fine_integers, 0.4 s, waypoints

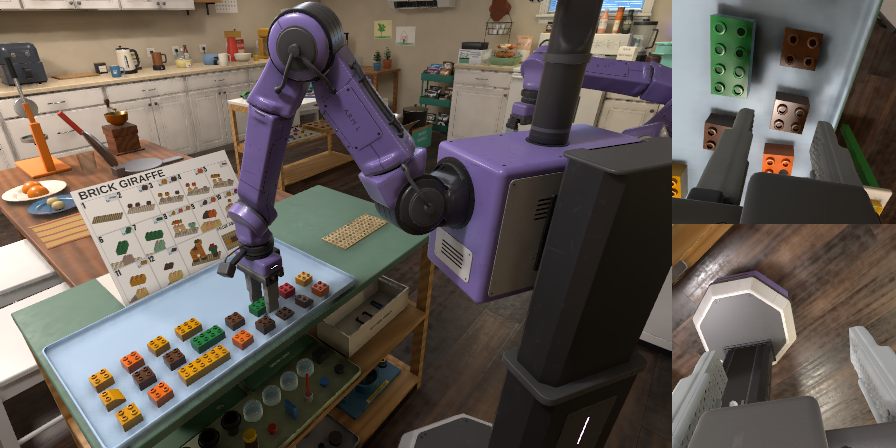R 354 -259 291, 0 0 -100, 0 -100 0, 94. L 243 487 73, 0 -1 -100, -87 -49 0, 44. Base. Camera -465 564 618, 84 -29 -46, -34 -94 -2
35440,-25915,29088,-31403,6,-6,9400,24319,48659,7333,27091,-15861,108,4430,0,0,0

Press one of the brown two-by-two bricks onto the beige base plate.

35469,-25940,29075,-31412,8,0,9400,23200,49193,6775,26900,-16155,-1,4430,0,0,5
